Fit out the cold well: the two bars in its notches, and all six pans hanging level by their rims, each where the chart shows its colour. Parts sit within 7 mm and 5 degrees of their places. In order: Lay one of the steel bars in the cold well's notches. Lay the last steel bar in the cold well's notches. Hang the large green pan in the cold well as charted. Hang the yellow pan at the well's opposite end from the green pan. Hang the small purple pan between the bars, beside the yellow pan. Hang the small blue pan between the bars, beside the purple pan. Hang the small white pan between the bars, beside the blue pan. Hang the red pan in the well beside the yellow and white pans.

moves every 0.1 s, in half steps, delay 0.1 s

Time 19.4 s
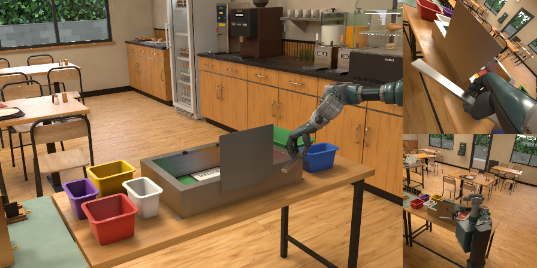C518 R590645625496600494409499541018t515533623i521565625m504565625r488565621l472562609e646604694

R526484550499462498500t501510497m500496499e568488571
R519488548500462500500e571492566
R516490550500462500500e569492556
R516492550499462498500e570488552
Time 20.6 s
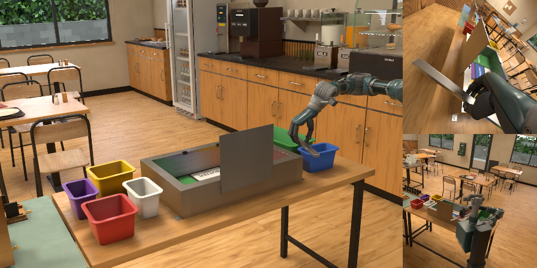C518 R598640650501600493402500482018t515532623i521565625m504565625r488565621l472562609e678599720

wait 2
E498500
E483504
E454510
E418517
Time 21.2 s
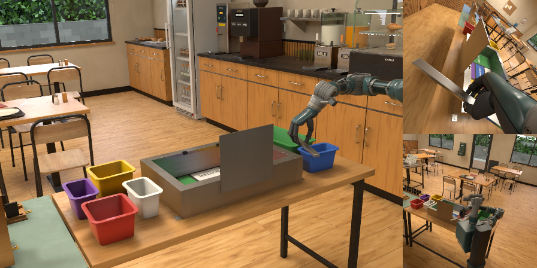C518 R598640650501600493402500482018t515532623i521565625m504565625r488565621l472562609e678599720

E387523
E367527
R503498498 E364528
Rr500500501 E377525
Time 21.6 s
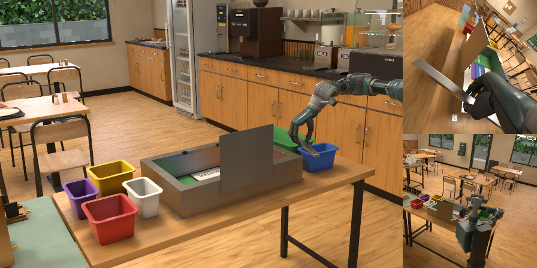C518 R598640650501600493402500482018t515532623i521565625m504565625r488565621l472562609e678599720

E405520
Rt500510497r500498499 E442512
hold
hold
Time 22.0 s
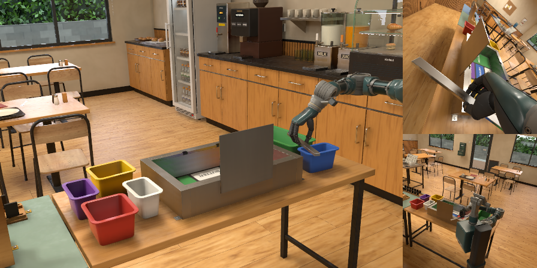C518 R598640650501600493402500482018t515532623i521565625m504565625r488565622l472562609e678599720

hold
Rm500496498r500500501
hold
hold
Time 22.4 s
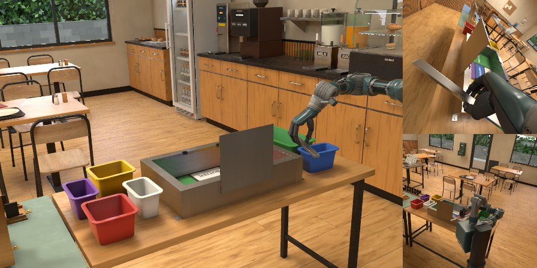C518 R598640650501600493402500482018t515532623i520565625m504565625r487564621l472562609e678599720

Rr500498499 B499499501
B493496507
B483489519
B471481533
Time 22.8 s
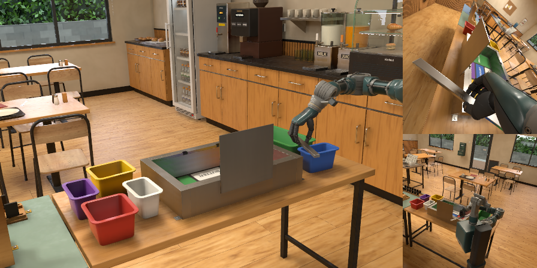C518 R598640649501600493402500482018t515532623i520565625m504564625r487564622l472562609e679599720

Rr500500501 B461473544
B453468552
B448464558
Rr500498499 B445462562
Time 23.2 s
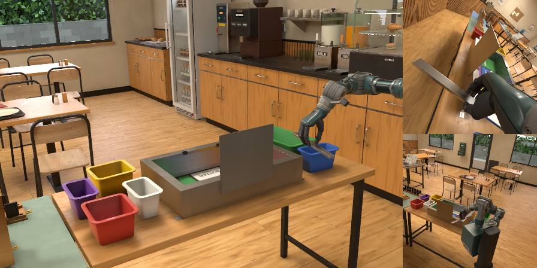C518 R609640644502600493404500471018t515532623i520565625m504565625r487564622l472562609e681599723

B446462562
B449465559
B455469552
B462474543
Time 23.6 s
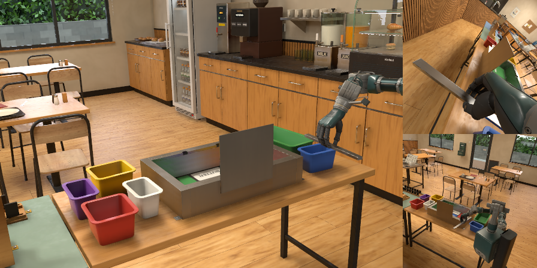C518 R625640638503600494410500456018t515532623i520565625m504564625r487563622l472562609e683599727

B472481532
B483489520
hold
B499498502
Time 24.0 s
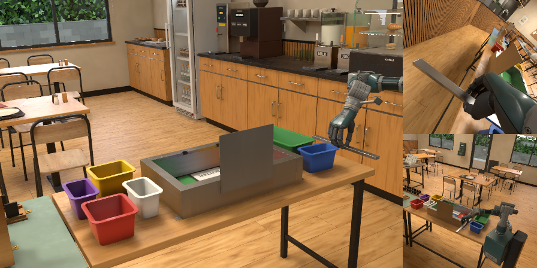C518 R637640635503600494416500446018t515532623i520565625m504564625r487563622l472562609e683599730

B500497501
B497493504
Rt500511497r500500501 B495490505
B494487507
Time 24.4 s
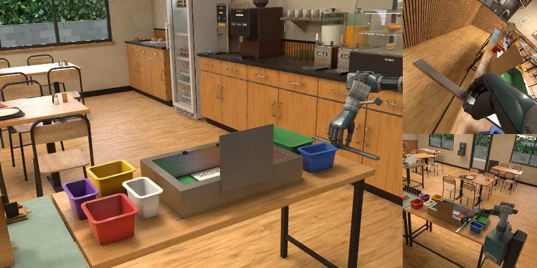C518 R636640634504600494417500445018t515532623i520565625m504564625r487563622l472562609e683599730

B493485509
Rr500497499 B492482510
B491480512
B491478513
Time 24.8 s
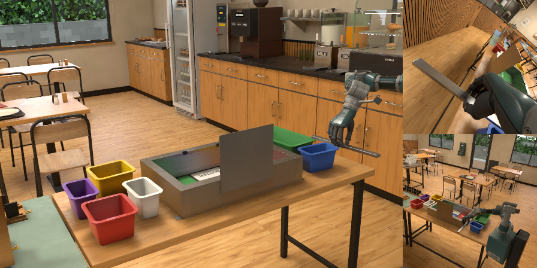C518 R637640638504600494418500443018t515532624i520565625m504565625r487564623l472562609e681599735

B490475514
B489473515
B488470517
B488468518
